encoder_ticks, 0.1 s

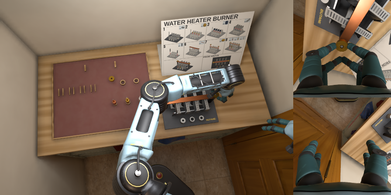R joints 77 18 -71 72 -107 100 141, 548 -78 241, 0 0 -100, 0 100 0, 112, tips 19 -66 131, 19 66 131, -19 66 131, -19 -66 131. L joints 67 32 -75 69 69 -79 -68, 587 202 125, 10 -3 -99, 24 97 0, 22, tips 19 18 130, 19 -20 131, -19 -5 125, -19 4 125. Torso joints 822. Base. Camera 121 231 1077, 22 20 -95, 67 -74 0
2922,2248,1239,2865,833,3184,3649,112,19,-66,131,19,66,131,-19,66,131,-19,-66,131,2807,2416,1197,2834,2830,1148,1270,22,19,18,130,19,-20,131,-19,-5,125,-19,4,125,822,0,0,2048

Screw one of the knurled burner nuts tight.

2922,2249,1239,2867,833,3184,3649,112,19,-66,131,19,66,131,-19,66,131,-19,-66,131,2809,2416,1195,2833,2845,1151,1157,7,18,-12,114,19,23,103,-19,20,107,-19,-20,107,822,0,0,2048
